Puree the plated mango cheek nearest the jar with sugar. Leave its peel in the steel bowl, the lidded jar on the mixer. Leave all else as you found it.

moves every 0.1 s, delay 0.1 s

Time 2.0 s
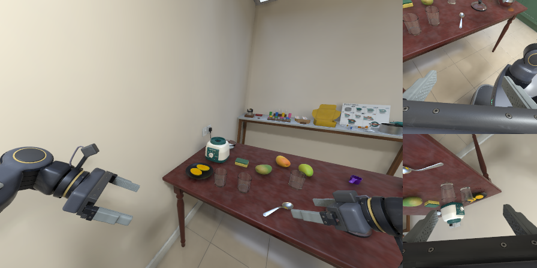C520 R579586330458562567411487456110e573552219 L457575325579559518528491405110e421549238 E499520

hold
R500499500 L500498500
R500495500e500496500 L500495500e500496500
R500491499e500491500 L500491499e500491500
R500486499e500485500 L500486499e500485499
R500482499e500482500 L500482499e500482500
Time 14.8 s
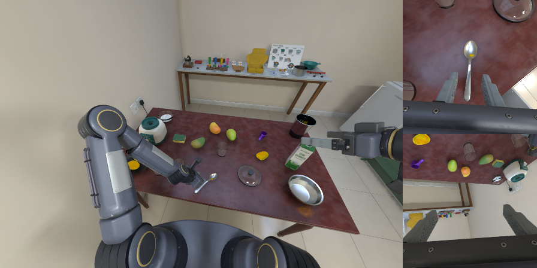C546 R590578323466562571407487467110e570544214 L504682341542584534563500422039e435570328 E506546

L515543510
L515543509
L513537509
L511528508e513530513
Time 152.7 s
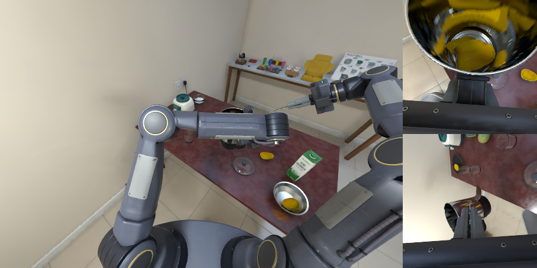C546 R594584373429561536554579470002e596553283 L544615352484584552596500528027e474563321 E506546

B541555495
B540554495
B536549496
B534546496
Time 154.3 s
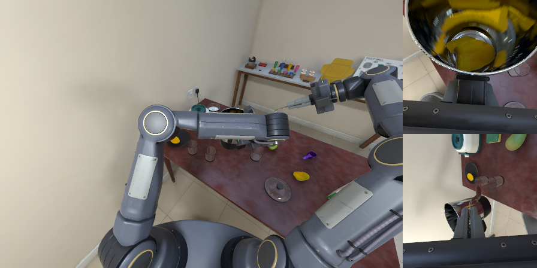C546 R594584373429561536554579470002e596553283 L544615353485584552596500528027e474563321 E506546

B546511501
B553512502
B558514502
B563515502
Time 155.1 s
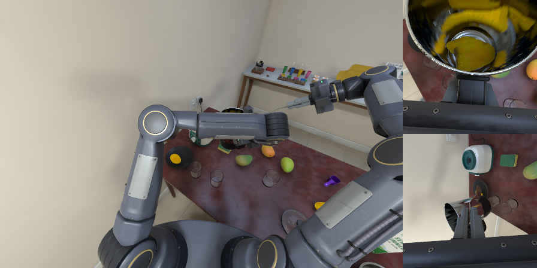C546 R593584373429561535554579470002e597553280 L544615352484584552596500529027e475563318 E506546

B567515503
B564515502
B557513501
B549511501
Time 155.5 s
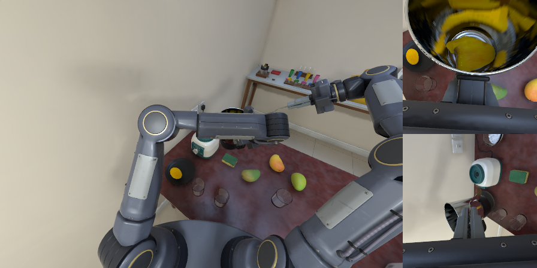C546 R593584372429561535554579470002e596553282 L544616352484584552596500529027e474563320 E506546

B542509501
B532508502
B522506501
B512503500
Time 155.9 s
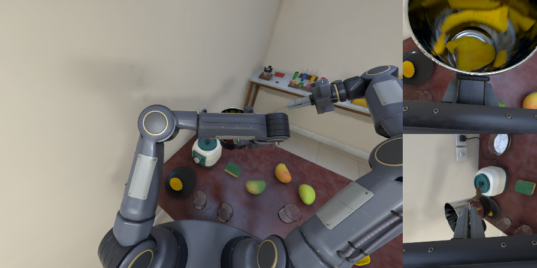C546 R594584372429561535554579470002e596553282 L544615352484584552596500528027e474563320 E506546

hold
hold
hold
hold
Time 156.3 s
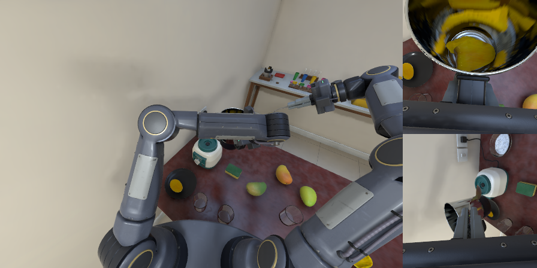C546 R594584372429561536554579470002e596553283 L544615352484584552596500528027e474563321 E506546

hold
hold
hold
L502505506502503499500
L506513515503506498500
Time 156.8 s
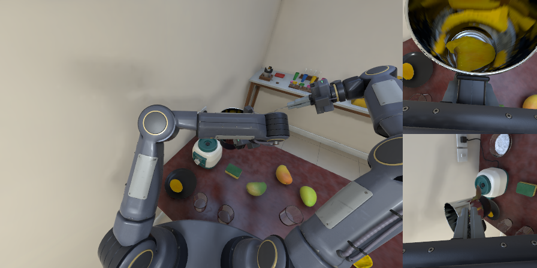C546 R593584373429561535554579470002e596553283 L544615352484584552596500529027e474563321 E506546

L509522526503509497500
L512526530503511497500
L513529533502512500500
L514529533501512502500
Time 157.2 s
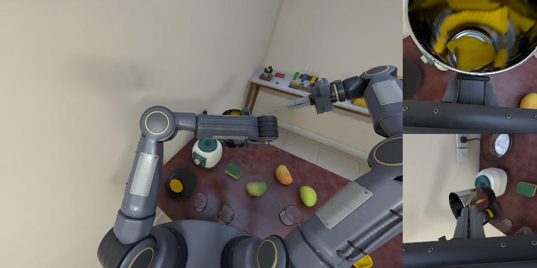C546 R593584373429561535554579470002e596553283 L548624362494583555598495517027e473568326 E506546

L512523528501510504500
L508516520501507503500
L504507510501504502500
L501500503
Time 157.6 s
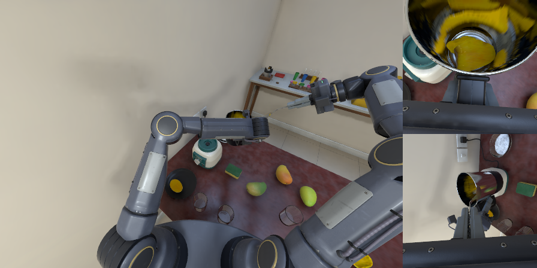C546 R593584372429561535554579470002e596553283 L553635373499584554600500503027e476576330 E506546

hold
hold
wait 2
L499496499
hold
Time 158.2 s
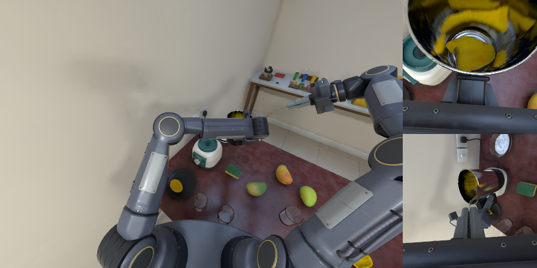C546 R593584373429561535554579470002e596553283 L553636374499584554600500501027e477577330 E506546

hold
L499497499
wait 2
L488498500
L475499502
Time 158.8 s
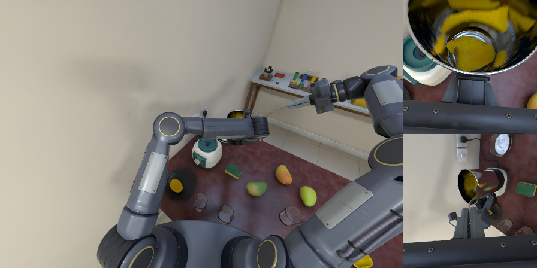C546 R593584373429561535554579470002e596553283 L554635374499584554600500501027e477577330 E506546

L459499505
L452500505e456494504
L447500505e453494502
L447501505e453492498
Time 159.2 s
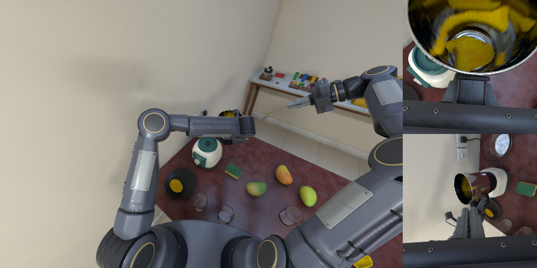C546 R593584373429561535554579470002e596553283 L540636376499584555600500501027e464574332 E506546

L449501505e456491494
L451503504e459493492
L464510502e472498495
L478517501e485503500
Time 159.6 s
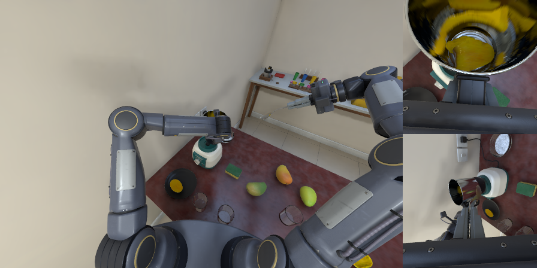C546 R594584372429561535554579470002e597553283 L519638379500584554600500501027e445571330 E506546

L491519500e496507504
L497517500e501507505
L500513499e503506504
L499511498e503505503
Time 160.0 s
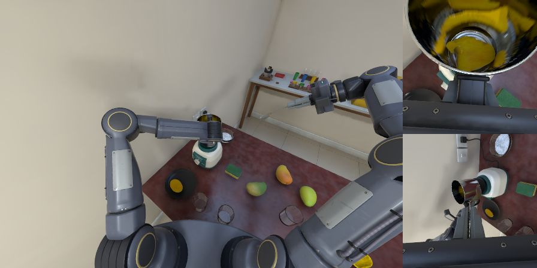C546 R594584373429561535554579470002e597553283 L514646380499584554600500501027e441573331 E506546

L499508498e502505503
L499505499e501503502
Le501501501
L499499499
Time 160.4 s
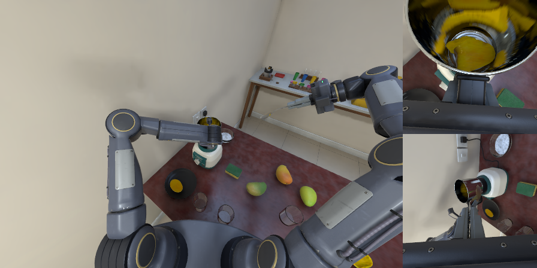C546 R594584372429561535554579470002e597553283 L514650379499584555600500501027e442575332 E506546

hold
hold
L499501500500500500540
L499501500500500500540
L499501499500500500540
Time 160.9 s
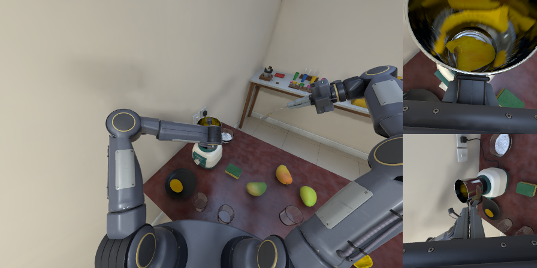C546 R594584373429561535554579470002e597553283 L514650380499584555600500501027e442575332 E506546

L499501499500500500540
L499499499500500500528
hold
hold
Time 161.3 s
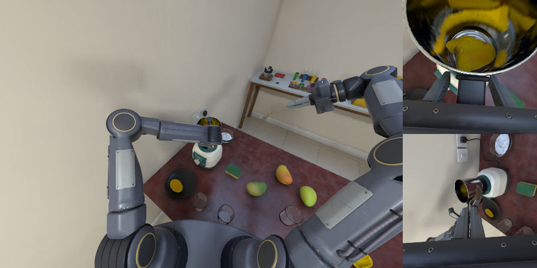C546 R594584373429561535554579470002e597553283 L514651380499584554600500501070e442575332 E506546

hold
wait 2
L499495496
L499490493
L499484489
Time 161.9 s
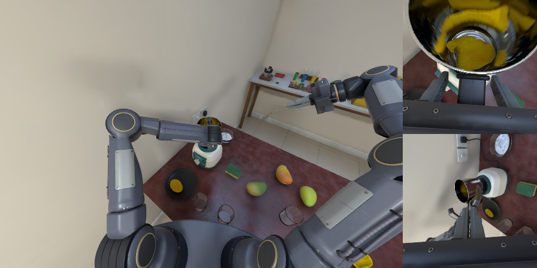C546 R594584373429561535554579470002e597553283 L514649378499584554600500501070e442574332 E506546

L499481487
L500480486
R498501500 L500480486
R494509505501501501500 L500479486
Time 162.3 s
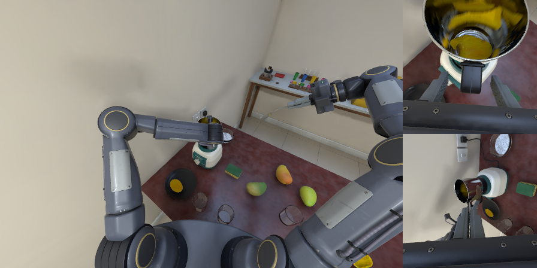C546 R594584373429561535554579470002e597553283 L514642374499584555600500501070e441570329 E506546

R488519511501503501500 L498480486
R482531517502505502500 L498481485500501500500
R478539522503506503500 L497481483499503500500
R477544524503506503500 L496482480498505500500
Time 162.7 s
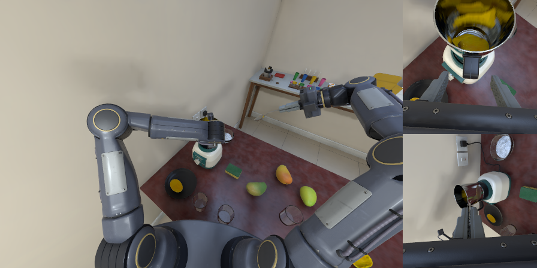C546 R589594378430559540550581469002e596553284 L514634368500584555600500500070e440565325 E506546

R477544525502506502500 L494483479498506500500
R478544525501507502500 L491485479498507500500
R479544525501507501500 L487488481498507500500e479493486
R481545525500507500500 L483490485499507500500
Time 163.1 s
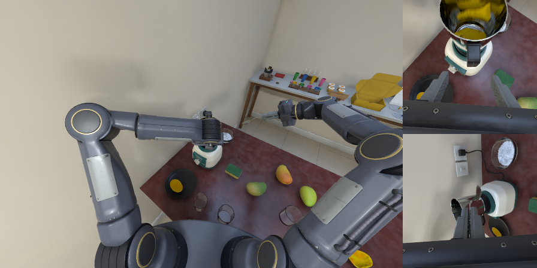C546 R580612389432555548544583467002e597556289 L511628360504585552600500491070e434560319 E506546

R481546526499507499500 L479491489499506500500
R482548526498507498500 L476492491500506500500
R484547526497507497500 L474494493500505500500
R486548527496508496500 L472495494500505500500
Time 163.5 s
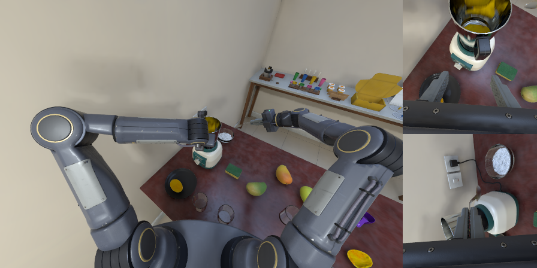C546 R572635402438558553543581460002e596565301 L501624356509586551598500482070e422556308 E506546

R487548527495508495500 L472495496500505500500e474497474
R488549527495508494500 L471495496501505500500e475497472
R489547526495507494500 L472495496501504500500
R491539522496506495500 L476496497500503500500
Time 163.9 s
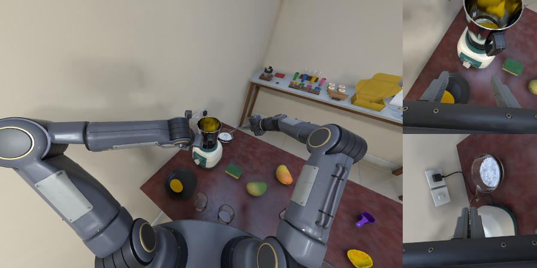C546 R568652412447565554543576451002e592573311 L492623355513585551597500476070e414555300 E506546

R493529516497505497500 L482497498500503500500
R496516508498503498500 L490498498
hold
R501499499
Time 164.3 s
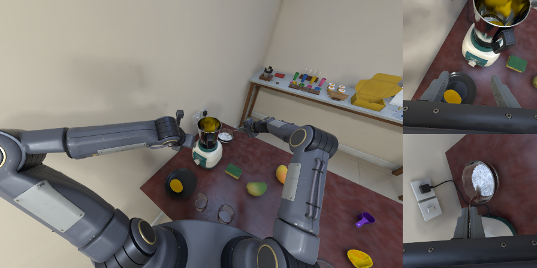C546 R565663417453570554544572445002e586581319 L486622354514585550596500472070e409554291 E506546

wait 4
L500500499
hold
hold
hold
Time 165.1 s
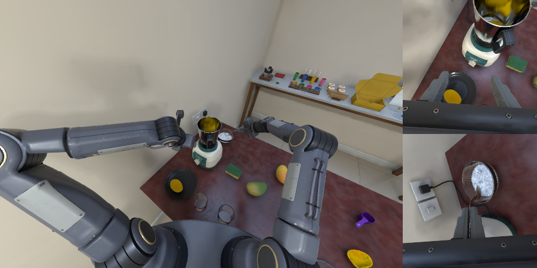C546 R565663417453570554544572445002e586581319 L486622354514585550596500473070e409554291 E506546

R500509499
R500521499
R500532499501500501500
R500535499
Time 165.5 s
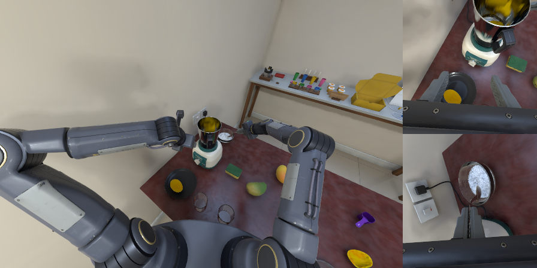C546 R566668418453570554544572445002e587583320 L486622354514585550596500473070e409554291 E506546

R500534500503501502500
R499527501506500504500
R498521502508500507500
R496519503510500509500
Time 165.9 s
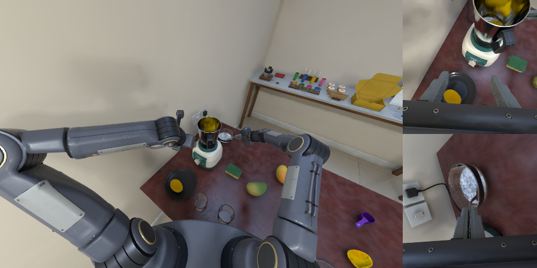C546 R565681418450564558540576450002e592594322 L486622354514585550596500473070e409554291 E506546

R494518505512500510500
R494517506514500511500
R494515506515500512500
R495513505516500513500
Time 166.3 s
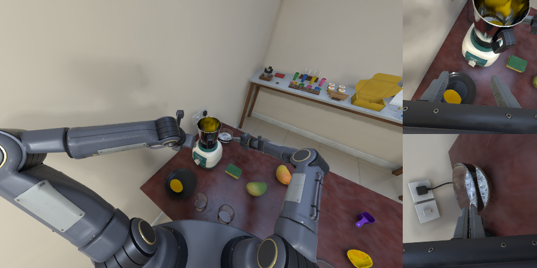C546 R563689421442545568528589465002e602611320 L486622354514585550596500472070e409554291 E506546

R496509504515500512500
R497506503515500512500
R498500500515500512500
R501493497514501511500
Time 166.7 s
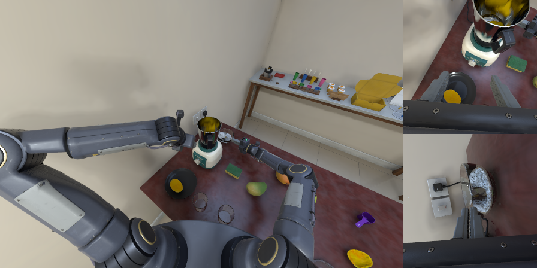C546 R561693423436519575512598485002e605633316 L486622354514585550596500473070e409554291 E506546

R504482494511501509500
R505474492508500507500e509498494
R506470492508499507500
R505473492511499508500
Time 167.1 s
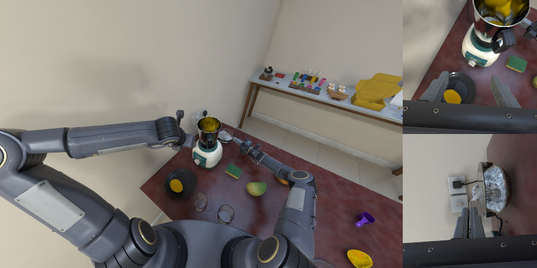C546 R563685421435500576500600499002e607640313 L486622354514585550596500473070e409554291 E506546

R504478493513500510500
R503480494514500512500
R503484495513500511500
R503488495510500508500
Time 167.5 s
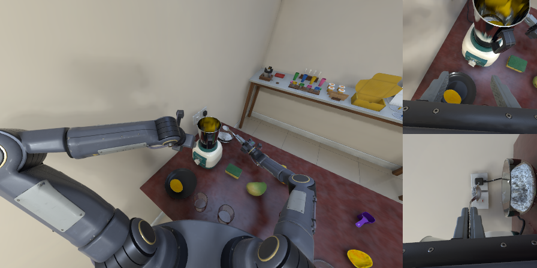C546 R565677418437478574485597517002e608644310 L486622354514585550596500473070e409554291 E506546

R501492497506500504500
hold
hold
hold
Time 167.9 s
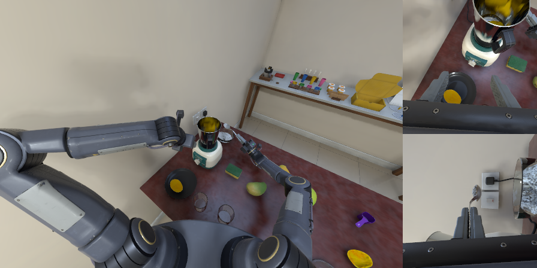C546 R566674417438469572481595524002e606648310 L486622354514585550596500473070e409554291 E506546

hold
hold
hold
R499498499
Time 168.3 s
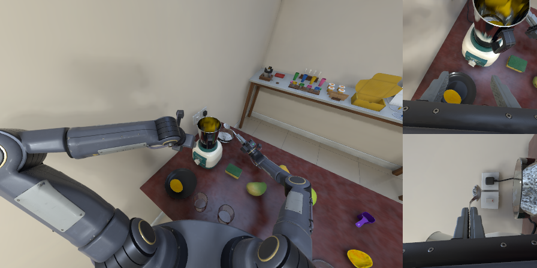C546 R566674418438469572481595524002e606648310 L486622354514585550596500473070e409554291 E506546

hold
hold
hold
R496487496500499500500
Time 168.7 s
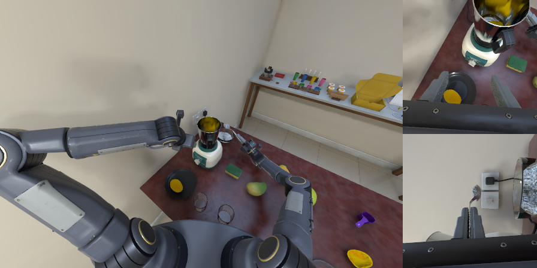C546 R566674418438469572481595524002e606648310 L486622354514585550596500473070e409554291 E506546

R493473493500497500500
R490457489500495500500
R488448486500494500500
R486444485500493500500
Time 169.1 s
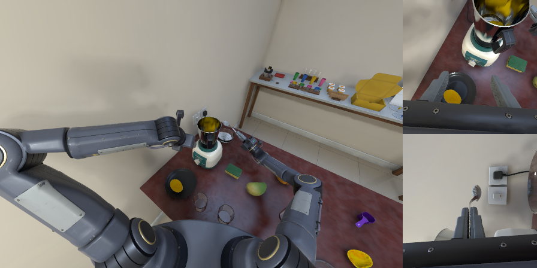C546 R562662415435470570480595522002e611641309 L486622354514585550596500473070e409554291 E506546

R486443485501493501500
R485446484501493501500
R484447482501493500500
R482453480500492500500
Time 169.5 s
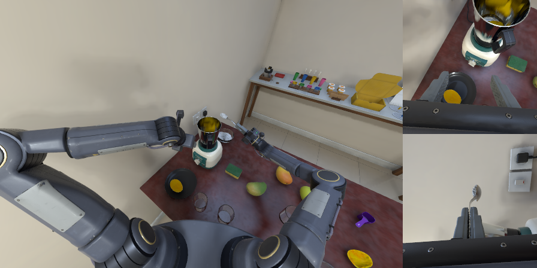C546 R556637408428470562477595520002e619621304 L486622354514585550596500473070e409554291 E506546

R480458477500492500500
R476466471501491500500
R472476466501490500500
R467488460500489501500
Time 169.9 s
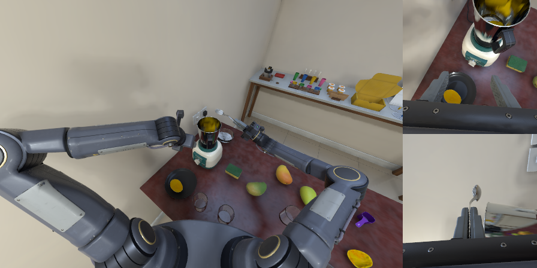C546 R548625399422470554475595518002e621611301 L486622354514585550596500473070e409554291 E506546

R465496458501489499500
R474499469507492491500
R487498484514496483500
R496497495518499479500
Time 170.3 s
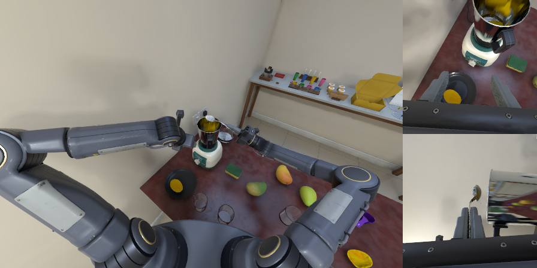C546 R536623385413474543481596520002e623606299 L486622354514585550596500473070e409554291 E506546

R499497498519500477500
R500497499520500476500
R499497499522499478500
R499497499525498479500
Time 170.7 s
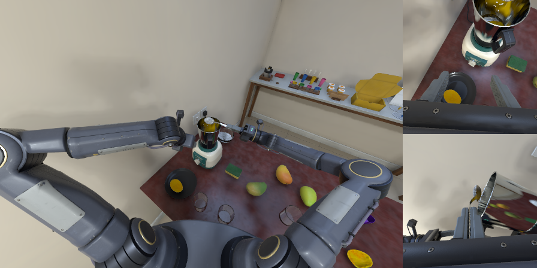C546 R536622385407494537514586550002e620594298 L486622354514585550596500473070e409554291 E506546

R499497499527496481500
R499497499529495481500
R499497499530494481500
R499497499530494481500
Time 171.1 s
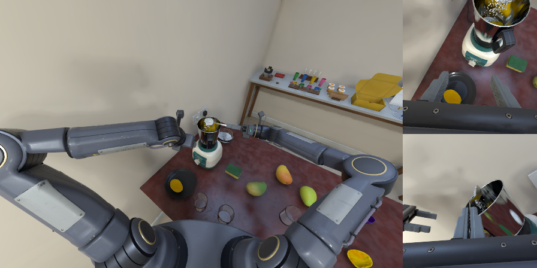C546 R536621385405505531529558576002e618590298 L486622354514585550596500473070e409554291 E506546

R499497499530494481500
R499498499530495481500
R500498500529495482500
R500498500524496485500
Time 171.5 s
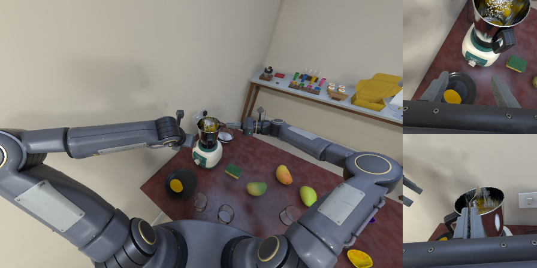C546 R535621385406519529531513594002e617587298 L486622354514585550596500473070e409554291 E506546

R500498500518497488500
R500499499510498493500
hold
R500499499
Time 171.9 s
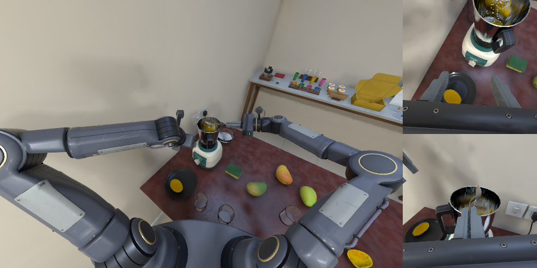C546 R536620385408526530527488595002e616584297 L486622354514585550596500473070e409554291 E506546

hold
hold
hold
hold
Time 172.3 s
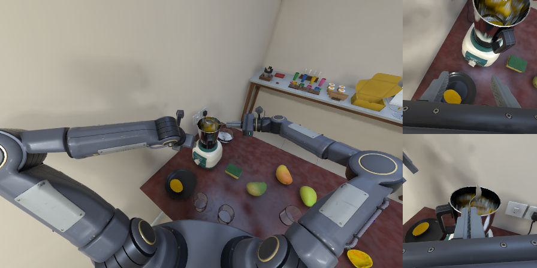C546 R536620385408526530528488595002e616584297 L486622354514585550596500473070e409554291 E506546

hold
R500499499501500500500
hold
hold
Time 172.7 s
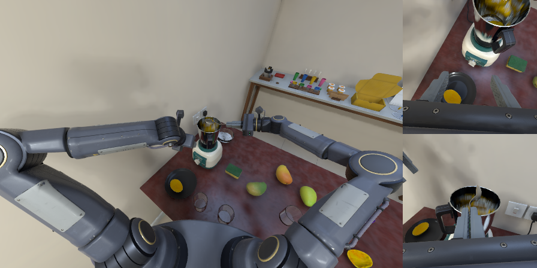C546 R536620385408526530528487595002e616584296 L486622354514585550596500473070e409554291 E506546

hold
hold
hold
hold
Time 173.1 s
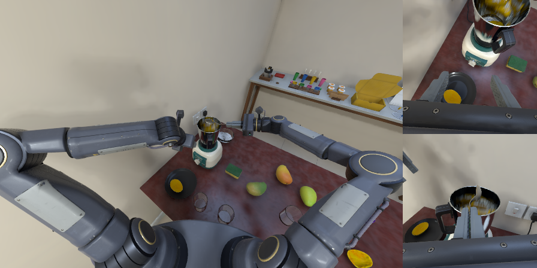C546 R536620385408526530528487595002e616584296 L486622354514585550596500473070e409554291 E506546

hold
hold
hold
hold
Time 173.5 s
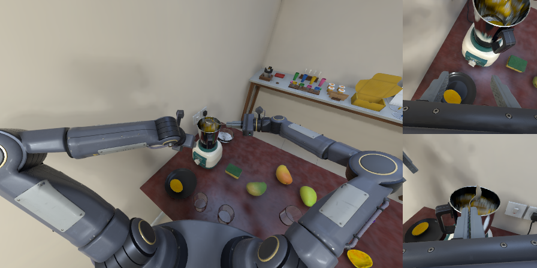C546 R536620385408526530528487595002e616584296 L486622354514585550596500473070e409554291 E506546

hold
hold
R499492499493502503500
R499484499485504506500
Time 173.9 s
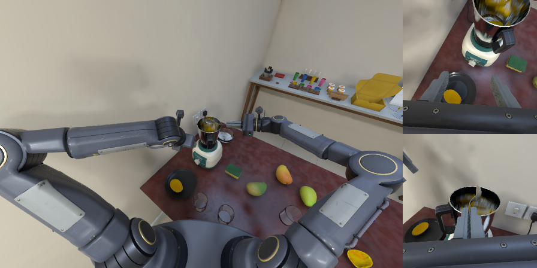C546 R536620385408526530528488595002e616584296 L486622354514585550596500473070e409554291 E506546

R499476499477506509500
R500474501472509512500
R508486512472515512500
R516504524475521510500
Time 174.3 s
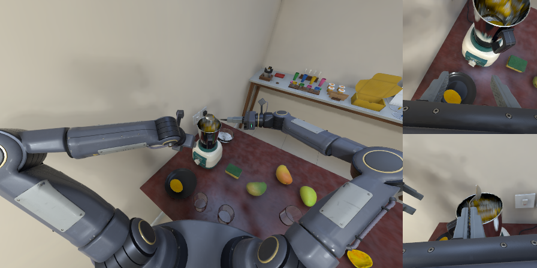C546 R537611387409523534540529587002e613577295 L486622354514585550596500473070e409554291 E506546

R523518533477526509500
R526523535479528507500
R527528534479528506500
R527531533477527506500
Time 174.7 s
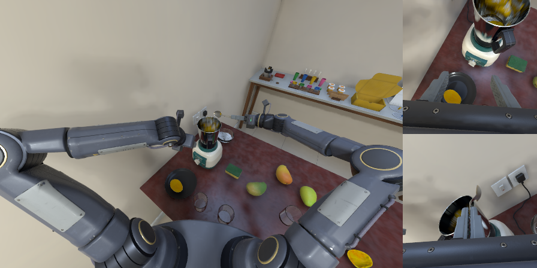C546 R546619399421527555560555558002e612577295 L486622354514585550596500473070e409554291 E506546

R525535528476525507500
R525538526475524507500
R524543522473522507500
R522544519473520508500
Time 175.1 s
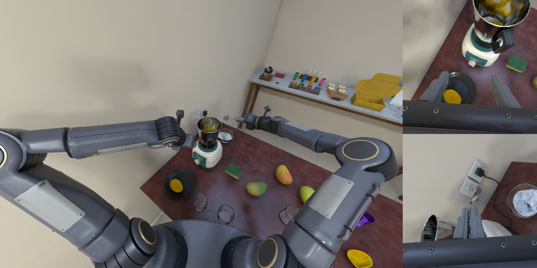C546 R556634411439542568566574513002e607576301 L486622354514585550596500473070e409554291 E506546

R521547516471520509500
R520549514471519509500
R517548512473517508500
R515549509476515508500
